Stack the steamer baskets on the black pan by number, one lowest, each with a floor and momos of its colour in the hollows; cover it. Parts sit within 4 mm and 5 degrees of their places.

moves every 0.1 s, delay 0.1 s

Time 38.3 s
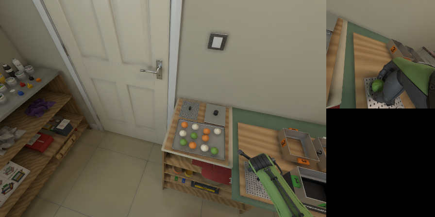C548 R612696328500600499582500558033t515523625i524571626m507572625r490541560e590623244

R500505500t500501500i500499500m500499500
R500501500500499500500t500499500i500501500m500501500
Rt500498500i500502500m500503500
Rt500497500i500504500m500504500
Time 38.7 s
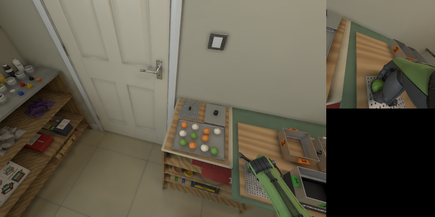C548 R612697328500600500580500560036t515521625i524572626m507573625r490541560e589623244

Rt500497500
Rt500497500m500501500r500500501
Rt500499500m500499500r500499503
Rr500499504
Rr500499504
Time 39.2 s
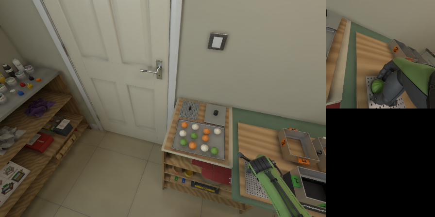C548 R612697328500600500580500560041t515518625i524575626m507575625r490540563e589623244

hold
hold
R500494500499499499500t500498500i500503500m500503500
R499488500499498498500
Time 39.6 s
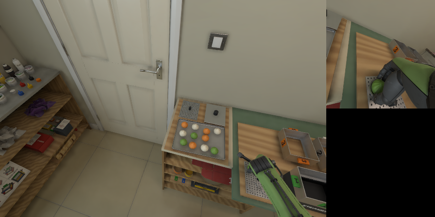C548 R612697328500600500580500560041t515518625i524575626m507575625r490540565e590623243

R499482500499497497500
R498480500499496496500r500500501
R496482503498496497500
R491485507499495498500
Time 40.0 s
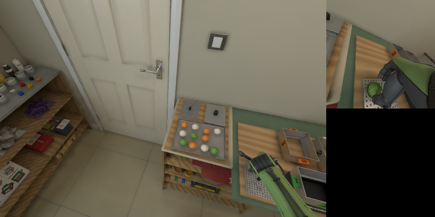C548 R612690329505600498577497564046t515517625i524578626m507578625r490540566e593621242

R481488515499492499500
R470491521498488500500
R463495526498485500500
R460498528498482500500
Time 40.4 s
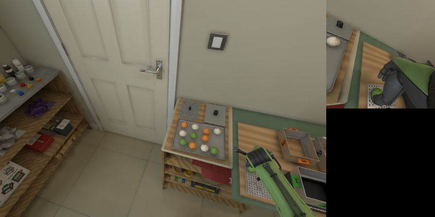C548 R601685337507600497565498576046t515517625i524578626m507578625r490540566e587624246

R461500528498482499500
R462501527498482499500
R463501526498482499500
R463501526499482498500
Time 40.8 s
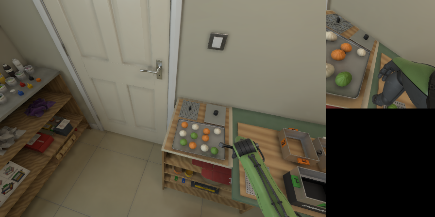C548 R585685348509599495543500590046t515517625i524578626m507578625r490540566e576629254

R462501526499482498500
R461501526499482498500
R460500527500482497500
R460500528500482497500
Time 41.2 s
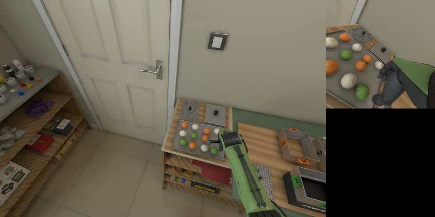C548 R572685358513599497521501598046t515517625i524578626m507578625r490540566e565631264

R459501529500482497500
R458501529500482497500
R460501527500483497500
R464500524500485497500
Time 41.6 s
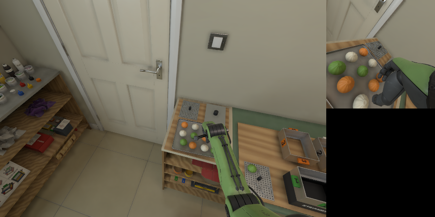C548 R555686370518598500495501600046t515517625i524578626m507578625r490540566e552630275

R473500518501489498500
R483500511501494499500
R492500504500497500500
R497500501500499500500
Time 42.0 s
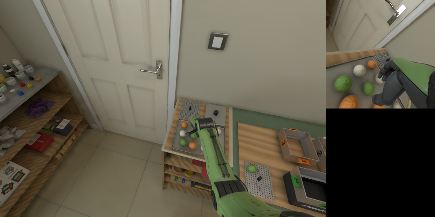C548 R545686377520598503481501598046t515517625i524578626m507578625r490540566e547628280

hold
hold
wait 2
R500506500
R500514500
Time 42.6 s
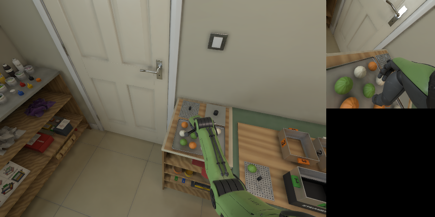C548 R545686377520598503481500598046t515517625i524578626m507578625r490540566e547628280

R500520500500499500500
R500522500
R500521500
R500517499
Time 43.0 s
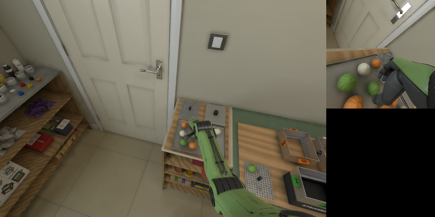C548 R545695377520598504480501598046t515517625i524578626m507578625r490540566e546627282

R500509499
hold
hold
Rt500505500i500495500m500496500
Rt500506500m500495500
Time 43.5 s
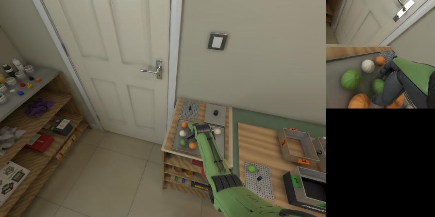C548 R545698377520598504480500598044t515518625i524576626m507577625r490540566e546627283

Rt500506500i500494500m500495500
Rt500500499i500494500m500495500
Rt500503499i500498499m500499499r500500499
Rt500506499m500499499r500500497
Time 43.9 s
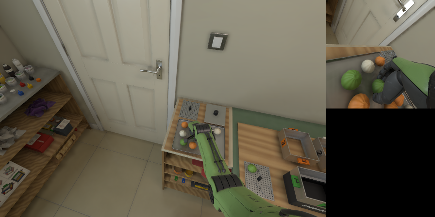C548 R545698377520598504480500598037t515519625i524571626m507572626r490540566e546627283

Rt500507499
Ri499498500r500500497
Rm500498500r500501498
hold
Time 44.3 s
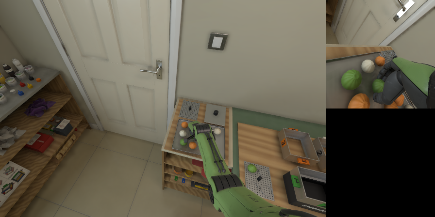C548 R545698377520598504480500598036t515522624i523573625m507573625r490540562e546627283

hold
Rr500501499
R499500501
hold
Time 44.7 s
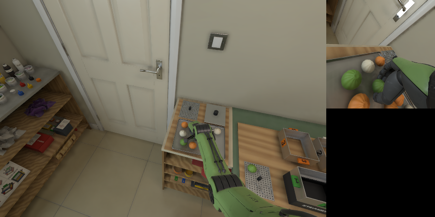C548 R545698377520598504480500598035t515522624i523572625m507573625r490542561e546627283

hold
hold
R500493500
R500486500501501500500
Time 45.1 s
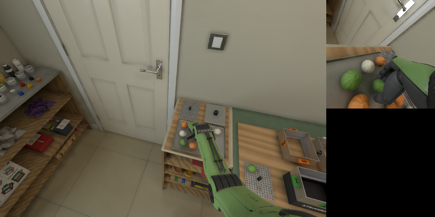C548 R545698377520598504480501598035t515522624i523572625m507573625r490542561e546627283

R501478499501502501500
R503475496501503501500
R510477488501504500500
R519484478500506500500
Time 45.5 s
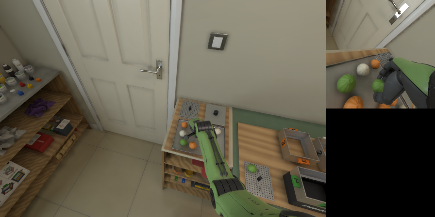C548 R547687375519598505484499599035t515523624i523572625m507573625r490542561e549629277

R528491468499508500500
R535496462499510500500
R537500458499511500500
R538501458500511500500
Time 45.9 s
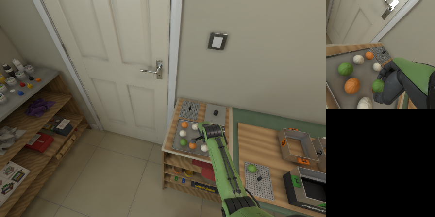C548 R560685360520598501498499600035t515523624i523572625m507573625r490542561e559633262

R538501459500511500500
R538501458500512500500i500498500m499498499
R537501458500512500500
R537500458500511500500
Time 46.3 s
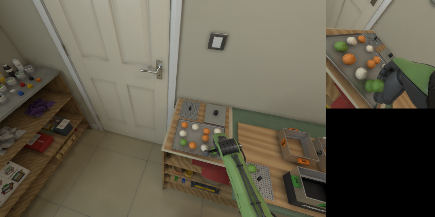C548 R576686342519598498515499599034t515523624i523572626m506572625r490542561e573632246

R538500459500511499500
R538501459499511499500
R537501459499510499500
R537501459500510500500
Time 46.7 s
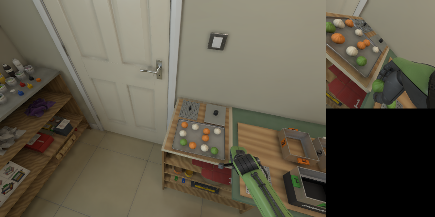C548 R589686327520598495528499596034t515523624i523572626m506572625r490542561e589623232

R535501461500509500500
R531501465499508500500
R523500474499505500500
R514500484499503500500
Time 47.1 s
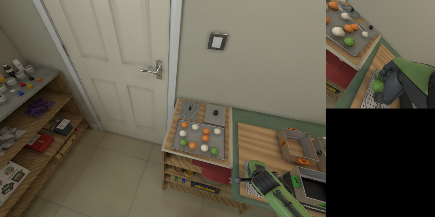C548 R603686311519598493540499592034t515523624i523572626m506572625r490542561e602610224

R506500493499502500500
hold
hold
hold
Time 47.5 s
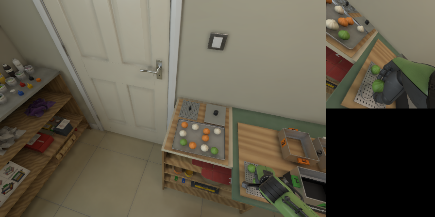C548 R606686308519598492542500591034t515523624i523572626m506572625r490542561e603609223

R500504500500498500500
R500508500500497500500
R500512500499495500500
R499515500500494500500
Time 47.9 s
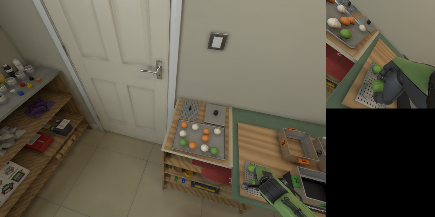C548 R606690308520598492537500593034t515523624i523572626m506572625r490542561e602610223

R499516500500493500500
R500515500500494500500
R500512500500495500500
R500510499500496500500t500502500
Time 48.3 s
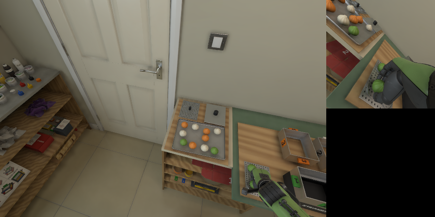C548 R606696308520598494529500596034t515523624i523572626m506572625r490542561e598613223

R500505500t500501500i500499500m500499500
Rt500499500i500501500m500501500
Rt500498500i500503500m500503500
Rt500497500i500503500m500503500
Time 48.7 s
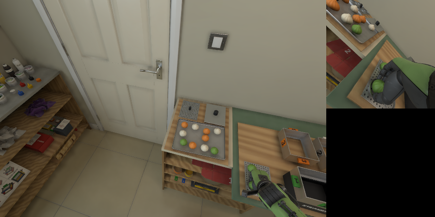C548 R606697308520598494528500596037t515521624i523573626m506573625r490542561e598614223

Rt500498500i500503500
Rt500498500r500499502
Rr500499504
hold
Rt500499500
